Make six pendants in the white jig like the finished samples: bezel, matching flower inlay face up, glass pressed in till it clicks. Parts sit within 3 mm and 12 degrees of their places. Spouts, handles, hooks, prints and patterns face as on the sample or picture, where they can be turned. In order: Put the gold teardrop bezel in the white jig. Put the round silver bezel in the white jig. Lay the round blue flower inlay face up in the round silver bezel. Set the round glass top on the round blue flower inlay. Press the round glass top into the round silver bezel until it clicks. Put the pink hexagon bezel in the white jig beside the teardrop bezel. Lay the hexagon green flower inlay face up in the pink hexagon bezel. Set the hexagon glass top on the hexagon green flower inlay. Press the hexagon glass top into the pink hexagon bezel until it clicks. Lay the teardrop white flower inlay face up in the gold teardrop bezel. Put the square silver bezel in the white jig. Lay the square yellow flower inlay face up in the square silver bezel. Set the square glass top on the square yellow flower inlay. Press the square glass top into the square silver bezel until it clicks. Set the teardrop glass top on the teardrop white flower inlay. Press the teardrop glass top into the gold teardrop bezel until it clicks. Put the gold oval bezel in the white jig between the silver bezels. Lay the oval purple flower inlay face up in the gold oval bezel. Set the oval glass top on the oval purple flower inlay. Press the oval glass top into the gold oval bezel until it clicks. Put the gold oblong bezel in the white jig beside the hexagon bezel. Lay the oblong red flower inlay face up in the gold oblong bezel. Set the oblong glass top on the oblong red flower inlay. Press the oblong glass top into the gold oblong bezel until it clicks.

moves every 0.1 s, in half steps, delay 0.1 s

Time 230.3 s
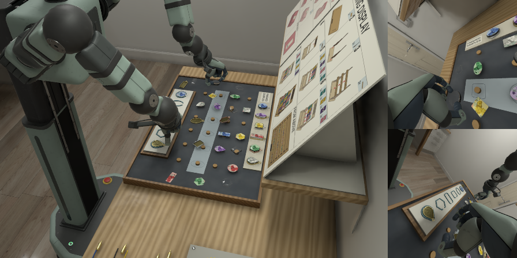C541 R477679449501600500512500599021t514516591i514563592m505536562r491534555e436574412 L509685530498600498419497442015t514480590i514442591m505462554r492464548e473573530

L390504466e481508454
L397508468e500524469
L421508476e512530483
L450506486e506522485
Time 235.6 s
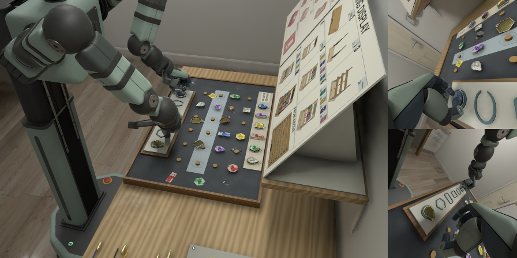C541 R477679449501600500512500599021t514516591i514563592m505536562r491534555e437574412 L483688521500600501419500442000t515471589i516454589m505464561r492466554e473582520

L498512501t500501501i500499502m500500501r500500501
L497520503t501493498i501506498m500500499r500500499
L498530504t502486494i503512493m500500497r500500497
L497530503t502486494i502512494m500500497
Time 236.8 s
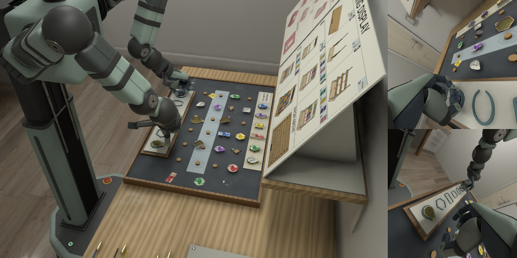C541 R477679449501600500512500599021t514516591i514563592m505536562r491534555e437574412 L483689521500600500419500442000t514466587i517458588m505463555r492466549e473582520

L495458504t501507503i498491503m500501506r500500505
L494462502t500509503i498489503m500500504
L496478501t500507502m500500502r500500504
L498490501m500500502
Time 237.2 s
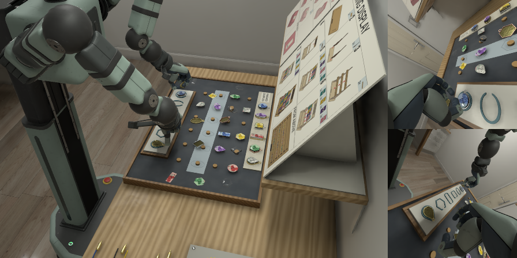C541 R476679449501600500512500599021t514516591i514563592m505536562r491534555e437573412 L482682521500600501419501442006t515474590i515447592m505464559r492466554e471576523

Lm500500502
Lm500500503
hold
R503500507 L501498504500506500500
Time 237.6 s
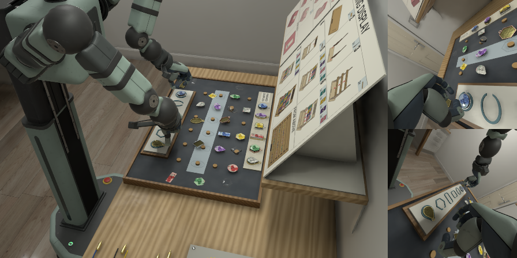C541 R477679449501600500512500599021t514516591i514563592m505536562r491534555e437574412 L483682521500600501419501442007t515475591i515446592m505464562r492466555e471575523

R514502517499500498500 L506494511500516500500
R535504536497498497500t500498500i500501500 L516492523500532500500
R559508557495494494500 L526492538498554501500e524490568
R573510572494492492500 L531494544498564501500e535492598
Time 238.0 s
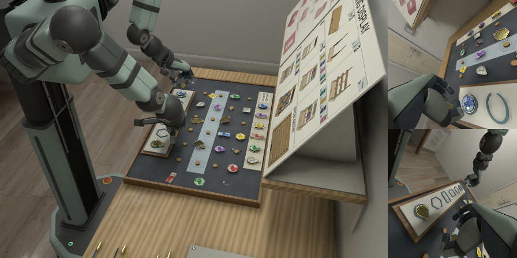C541 R484680455503600498511501599022t514515591i514563592m505536562r491534555e442576417 L486680525500600501408500461007t515475591i515446592m505464563r492466555e473573530

R573510572494494492500 L531494544497564500500e537496625
R566508565495496491500 L529494539497560500500e531500655
R555508556497496493500 L524494532500554500500e518512684
R549506548497494493500 L521494529502550499500e498528697
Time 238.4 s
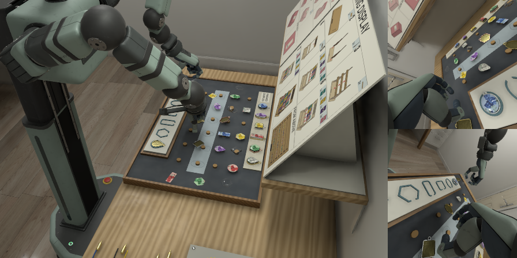C541 R499682468508600495507505600023t514515591i514564592m505536562r491534555e451581427 L492679533499600500400499503007t515475591i515446592m505464563r492466555e479573560

R546506545495494494500 L518494529502548499500
R549506545497496493500 L521494529499546498500
R550510549498496494500 L522494531500548500500
R554512551498496494500 L524494532500552500500
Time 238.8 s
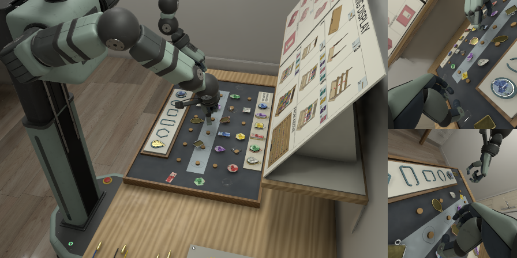C541 R509684478513599492503507600023t514515591i514564592m505536562r491534555e457587436 L497679539499600501406499535007t515475591i515446592m505464563r492466555e470583599

R549512545497496493500 L521494526502548499500
R538510534498496494500 L516496520500538497500
R524506520 L509496511500526497500
L503498503
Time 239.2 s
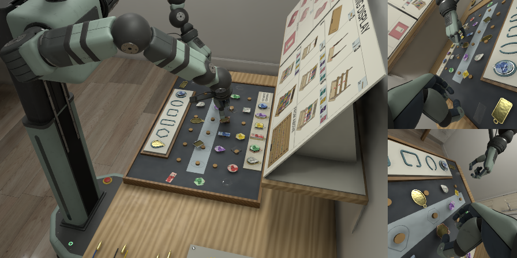C541 R518686486516598491501509600023t514515591i514564592m505536562r491534555e460593444 L501678544501600500419500559007t515475591i515446592m505464563r492466555e459593614

R500500500499500498500
hold
hold
hold
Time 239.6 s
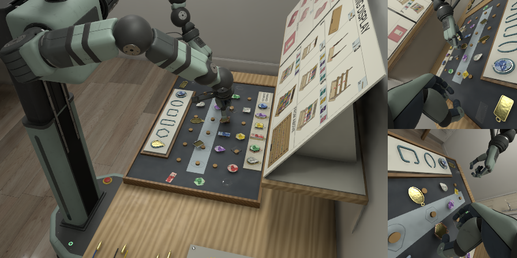C541 R519686486516598490501510600023t514515591i514564592m505536562r491534555e460593444 L501678544501600501420500560007t515475591i515446592m505464563r492466555e458593615

L497498500
R497498497
R496498495
L496498498
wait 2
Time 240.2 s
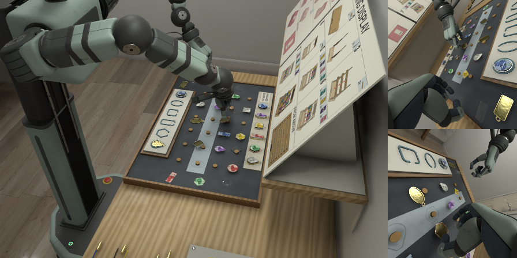C541 R519686485516598490501510600023t514515591i514564592m505536562r491534555e460593444 L501678544501600501420500560007t515475591i515446592m505464563r492466555e458593615

R502514496
R505530493
R505534493501498502500
R503526495
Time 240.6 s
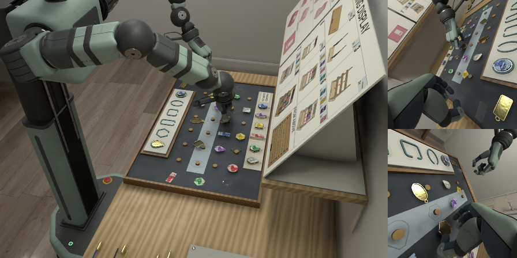C541 R520691485516598491501509600023t514515591i514564592m505536562r491534555e462598444 L501678544501600501420500560007t515475591i515446592m505464563r492466555e458593615

R500518497
R497510500
hold
hold
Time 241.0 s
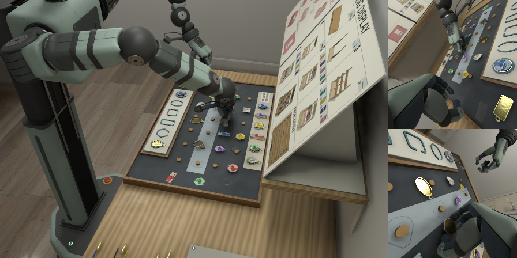C541 R520694485516598491500509600023t514515591i514564592m505536562r491534555e462601445 L501678544501600501420500560007t515475591i515446592m505464563r492466555e458593615

Rt500502500i500498500
Rt500505500i500495500
Ri500495500
Ri500495500
Rt500501500i500499500
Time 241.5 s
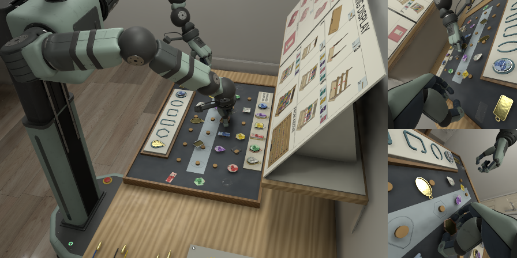C541 R520694484516598491500509600017t514518591i514560592m505536562r491534555e462601445 L501678544501600501420500560007t515475591i515446592m505464563r492466555e458593615

Rt500500499i500497498
Rt500502499i501496498m500500497r500500498
hold
Rt501504499i501496499r500500498
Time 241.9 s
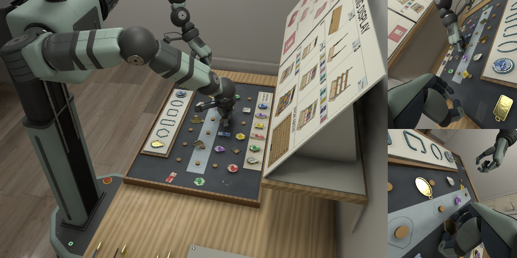C541 R520694485516598491500509600016t514518590i514558591m505537561r491534554e462601445 L501678544501600501420500560007t515475591i515446592m505464563r492466555e458593615

R497500497m500500497r500500498
Rr500500498
Rt500503499i500495499m500500497r500500498
Rm500500497r500500498
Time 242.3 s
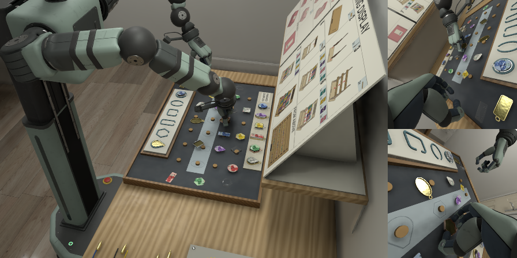C541 R520694484516598491500509600015t514520590i515558591m505537557r491534552e462601445 L501678544501600501420500560007t515475591i515446592m505464563r492466555e458593615

R496498498
R496496498m500501498r500501498
R499488498
R499476498
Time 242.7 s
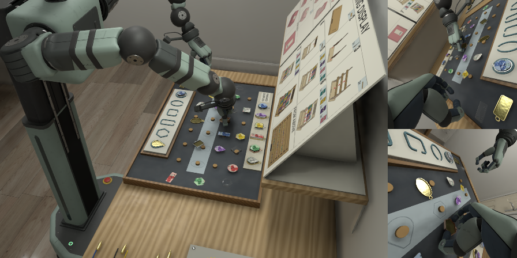C541 R520693484516598491500509600015t514520590i514558592m505537554r491535549e462600444 L501678544501600501420500560007t515475591i515446592m505464563r492466555e458593615

R489466496500504500500
R475462492503510503500
R453468484506520508500
R426478472510534512500e472452440
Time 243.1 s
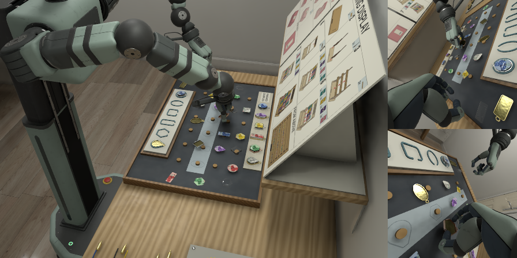C541 R517687483514599491505508600015t514520590i514558592m505538554r491535549e459592441 L501678544501600501420500560007t515475591i515446592m505464563r492466555e458593615

R404488464513542516500e464454424
R393494460515546516500
R390498460518548516500
R389500461518548516500
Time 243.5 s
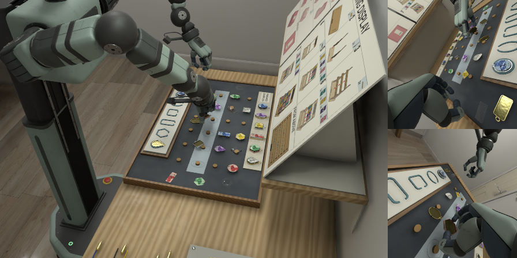C541 R498685477502600499534501594015t514520590i514558592m505538554r491535549e451583424 L501678544501600501420500560007t515475591i515446592m505464563r492466555e458593615

R390502463519548513500
R392506462519546511500
R410510468518538509500
R436508478512526506500
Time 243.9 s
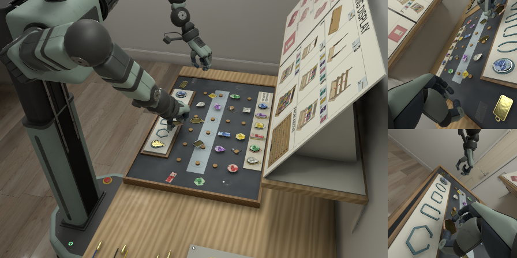C541 R475686470495599513564493577015t514520590i514558592m505538554r491535549e440584408 L501678544501600501420500560007t515475591i515446592m505464563r492466555e458593615

R464506488507516502500 L499498498
hold
R496502501501500502500
R498500501
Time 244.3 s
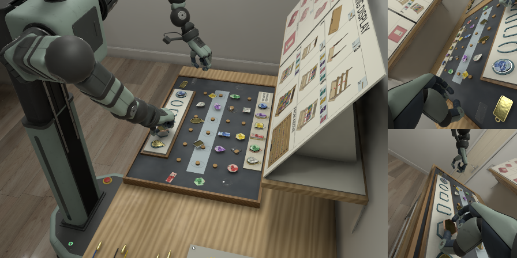C541 R469687468495598518571491570015t514520590i514558592m505538554r491535549e437585404 L501678544501600501420500560007t515475591i515446592m505464563r492466555e459593615

hold
hold
R497506500511494491500
R496512498520490484500
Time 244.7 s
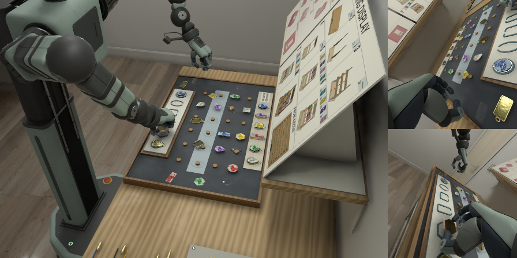C541 R469687468495598518570490570015t514520590i514558592m505538554r491535549e437587402 L501678544501600501420500560007t515475591i515446592m505464563r492466555e459593615

R496512495516494487500
R499508496t499501500i501496498
Ri500498499
Rt500499500i500501500
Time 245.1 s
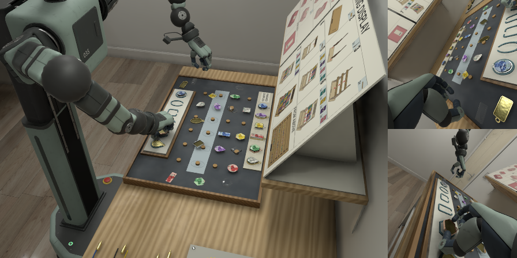C541 R469689468501596527567479571015t514520590i514558592m505538554r491535549e435593399 L501678543501600501420500560007t515475591i515446592m505464563r492466555e459593615

hold
Rt500498500i500501500
Ri500501500
Rt500498500i500503500m500500502r500500501
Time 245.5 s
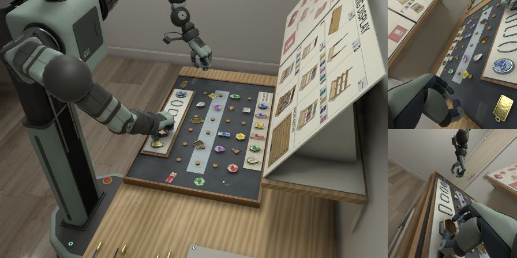C541 R469689468501596527567479572017t514519590i514560592m505538554r491535549e435593399 L501678544501600501420500560007t515475591i515446592m505464563r492466555e459593615

Rm500499504r500499504
Rm500500505r500499505
Ri500500499m500500505r500499505
Rm500500504
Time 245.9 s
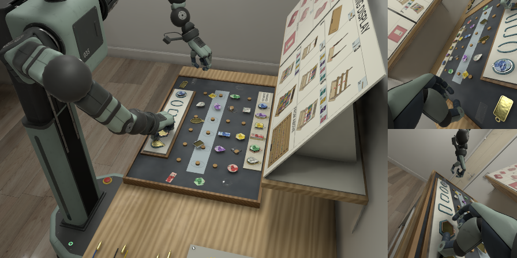C541 R469689468501596527567479572020t514517590i514562592m505537558r491534553e435593399 L501678544501600501420500560007t515475591i515446592m505464563r492466555e459593615

hold
Rm500500502
R497496497m500500501
R504486486499508498500
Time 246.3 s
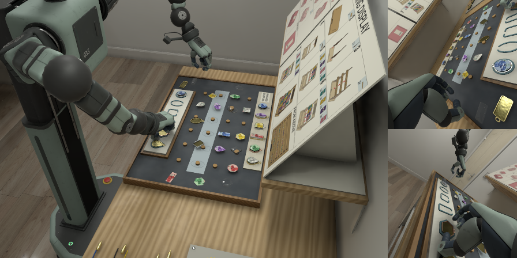C541 R469689468501596527567479572020t514517590i514562591m505537562r491534555e435593399 L501678544501600501420500560007t515475591i515446592m505464563r492466555e459593615

R515476470496522498500
R532476444491544502500t500501500i500499500
R545482419487562503500
R554490405487572506500e482472499
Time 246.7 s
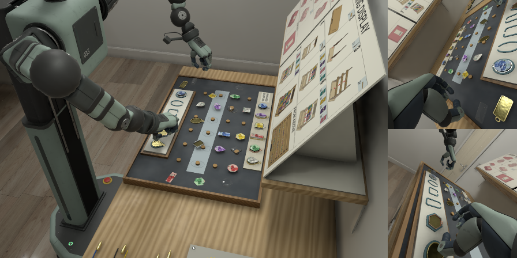C541 R476685457507598520584484551019t514518590i514561591m505537562r491534555e429587397 L501678544501600501420500560007t515475591i515446592m505464563r492466555e459593615

R558496399485576507500e499470514
R561498397485576510500e519464533
R563500400486576511500e537464549
R563502403490574513500
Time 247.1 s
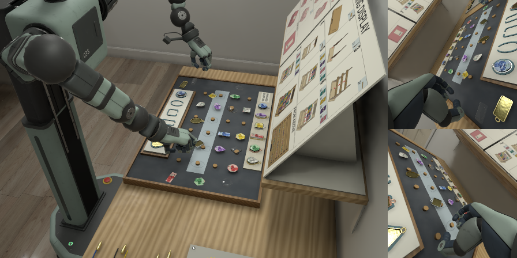C541 R488685435507600506600493501018t514518590i514561591m505537562r491534555e432581402 L501678544501600501420500560007t515475591i515446592m505464563r492466555e459593615

R557504408492570512500
R543508429493556511500
R526512456496536508500
R511512478498518504500
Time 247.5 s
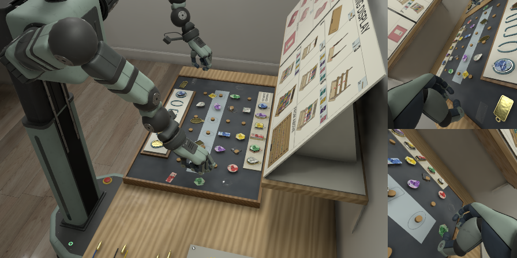C541 R497687420501600500593500463018t514518590i514561591m505537562r491534555e440580411 L501678544501600501420500560007t515475591i515446592m505464563r492466555e459593615

hold
R497502500
hold
hold
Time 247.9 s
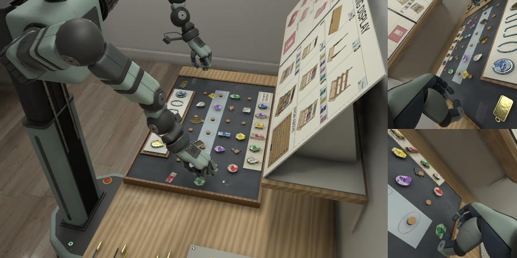C541 R498688419500600500592500460018t514518590i514561591m505537562r491534555e441580411 L501678544501600501420500560007t515475591i515446592m505464563r492466555e459593615

hold
R497500500
R497502500
R496516498
R496528498
R496534498
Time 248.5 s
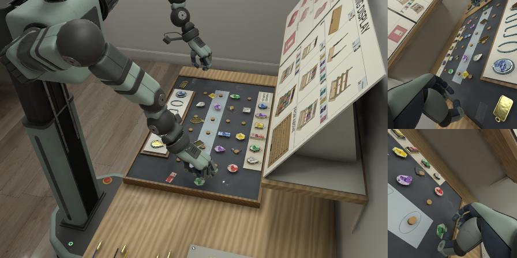C541 R498690419500600500592500460018t514518590i514561591m505537562r491534555e442583411 L501678544501600501420500560007t515475591i515446592m505464563r492466555e459593615

R497528500
R497520500
R497512500
hold
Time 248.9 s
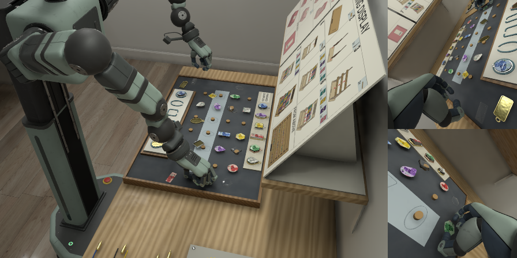C541 R498695419500600500592500460018t514518590i514560591m505537562r491534555e444586411 L501678544501600501420500560007t515475591i515446592m505464563r492466555e459593615

Ri500501501
Rt500501501i500499501
Rt500504501i500496501
Rt500502500i500498500
Rt500504499i501497499m500500497r500500498
Ri500497499
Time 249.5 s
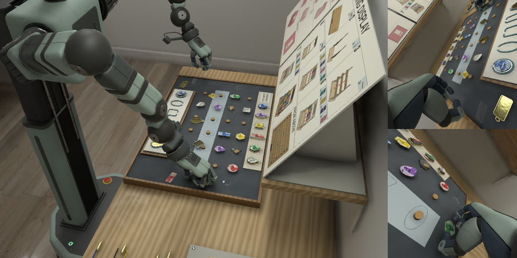C541 R498695419500600500592499460016t514519590i514559591m505537562r491534555e444586411 L501678544501600501420500560007t515475591i515446592m505464563r492466555e459593615

Rr500500497
Rt500503500i500498500m500500497
Ri500498500r500500498
Rt500503500m500500497r500500498
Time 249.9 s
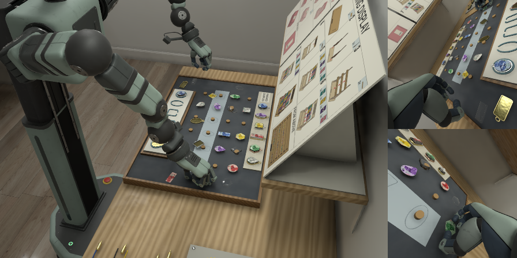C541 R498695419500600500592500460013t514521590i514557590m505537558r491534552e444586411 L501678544501600501420500560007t515475591i515446592m505464563r492466555e459593615

Ri500497500m500500497
Rr500501498
hold
R497500500
R497498500
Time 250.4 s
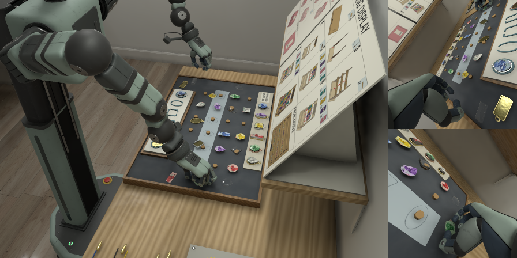C541 R498695419500600500592500460013t514521590i514557591m505537555r491535549e444586411 L501678544501600501420500560007t515475591i515446592m505464563r492466555e459593615

hold
R497498500
R497494500t500504499i500497499r500501500
R497490500
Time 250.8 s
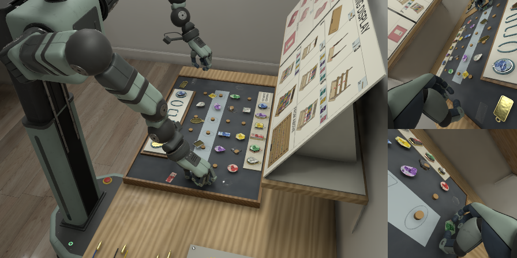C541 R498695419500600500592500460013t514521590i514557591m505537555r491535549e444586411 L501678544501600501420500560007t515475591i515446592m505464563r492466555e459593615

R499478498
R497468500500498500500
R494462505500490500500
R490464510500478500500
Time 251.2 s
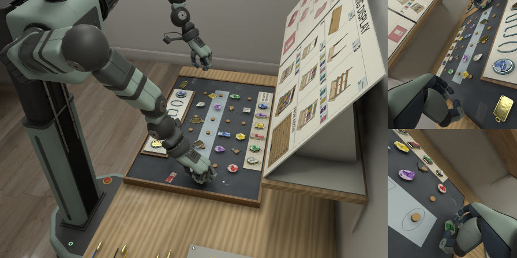C541 R497690419500600500592500462013t514522590i514557591m505537555r491536549e441581411 L501678544501600501420500560007t515475591i515446592m505464563r492466555e459593615

R484472521500456500500
R478480530500438500500
R475490536500426500500e461502462
R475496539500422500500e471510467
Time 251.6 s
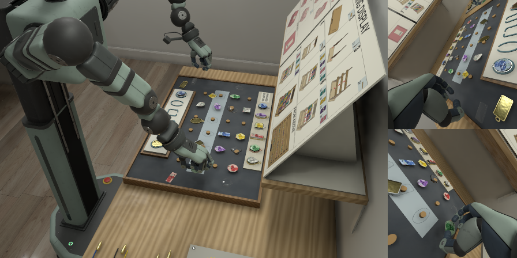C541 R494685424500600500600500495013t514522590i514557591m505537555r491536549e433578405 L501678544501600501420500560007t515475591i515446592m505464563r492466555e459593615

R473500540500420500500e481512477
R475498539499420498500
R473498540499420498500
R473500540500420500500
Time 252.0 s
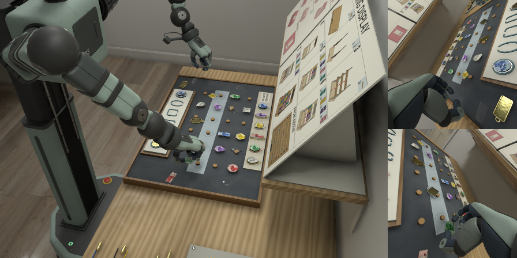C541 R489685433500600500587500549013t514522590i514557591m505537555r491536549e431580402 L501678544501600501420500560007t515475591i515446592m505464563r492466555e458593615

R474500541500420500500
R474500541500420500500
R473500540500420500500
R473500540498420501500
